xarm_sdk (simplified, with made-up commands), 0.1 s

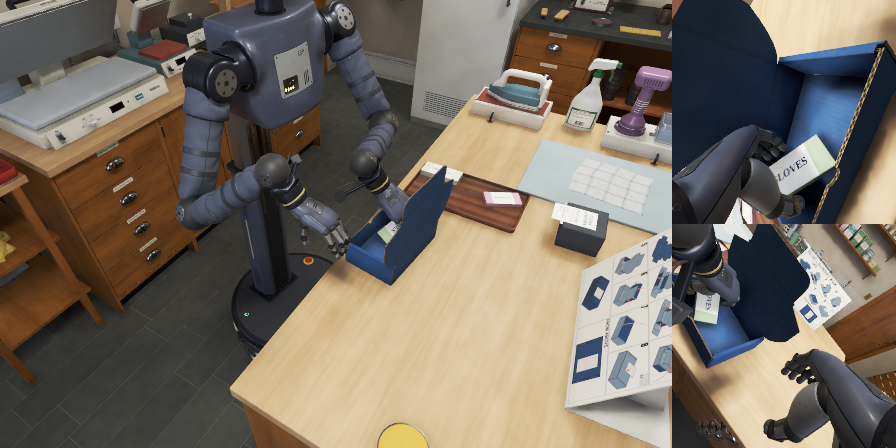R 434 -265 1054, 4 -8 -100, 90 43 0, 67, tips 15 6 125, 21 88 125, 4 89 125, -12 89 122, -28 91 109. L 472 22 942, 3 51 -86, -94 31 15, 67, tips 15 -6 124, 21 -88 126, 4 -88 125, -13 -88 122, -28 -90 109. Base. Camera 931 -814 1799, -47 57 -68, 78 63 -1
right.set_servo_cartesian([433.8, -264.7, 1053.6, 179.9, 4.8, 115.3])
right.set_gripper_position(597)
right.move_thumb(15.1, 5.8, 124.5)
right.move_index(21.0, 88.0, 125.2)
right.move_middle(4.0, 88.5, 125.3)
right.move_ring(-12.1, 89.1, 121.8)
right.move_little(-27.5, 90.7, 108.7)
left.set_servo_cartesian([472.1, 22.2, 941.9, 170.0, 29.2, -113.4])
left.set_gripper_position(594)
left.move_thumb(15.2, -5.7, 124.4)
left.move_index(21.0, -87.9, 125.7)
left.move_middle(3.8, -87.7, 125.4)
left.move_ring(-12.6, -88.3, 121.7)
left.move_little(-28.0, -90.0, 109.0)
base.move(0.0, 0.0, 0.0)

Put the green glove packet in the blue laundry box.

right.set_servo_cartesian([433.7, -265.2, 1053.5, 179.9, 4.8, 115.3])
right.move_thumb(15.0, 5.9, 124.5)
right.move_index(21.1, 87.6, 125.2)
right.move_middle(4.0, 88.0, 125.3)
right.move_ring(-12.2, 89.5, 121.8)
right.move_little(-27.4, 90.1, 109.3)
left.set_servo_cartesian([472.2, 26.1, 933.7, 170.0, 29.2, -113.3])
left.set_gripper_position(592)
left.move_thumb(15.5, -6.1, 124.3)
left.move_index(21.0, -88.1, 125.7)
left.move_middle(3.9, -88.2, 125.4)
left.move_ring(-12.6, -87.9, 121.7)
left.move_little(-28.0, -90.0, 109.3)
